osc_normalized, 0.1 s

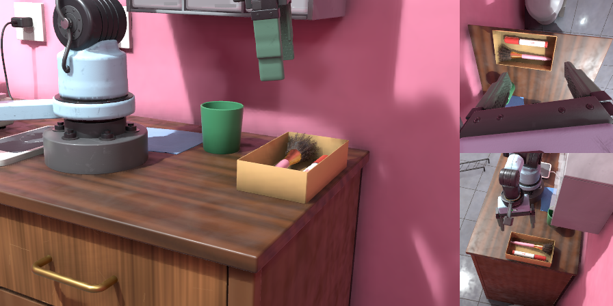R 194 219 955, -4 16 -99, 87 -49 -12, 94. Camera 854 -50 1042, -91 29 -29, 29 96 2

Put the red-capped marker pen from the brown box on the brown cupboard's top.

[-0.010, 0.016, -0.019, -0.005, -0.019, 0.070, -0.66]
